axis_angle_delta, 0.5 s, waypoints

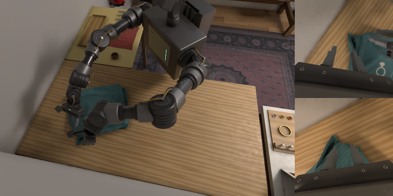R 774 81 108, 51 33 -80, 53 -85 -1, 36. L 731 235 184, 46 -19 -87, -38 -93 0, 40. Base. Camera 553 583 1016, -22 -40 -89, -85 53 -3

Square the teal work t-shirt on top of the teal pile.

right position: 0.0 0.0 -1.3; rotation: -0.68 0.50 -0.55 0.1
left position: 0.0 0.0 -1.3
base: 0.0 0.0 0.0
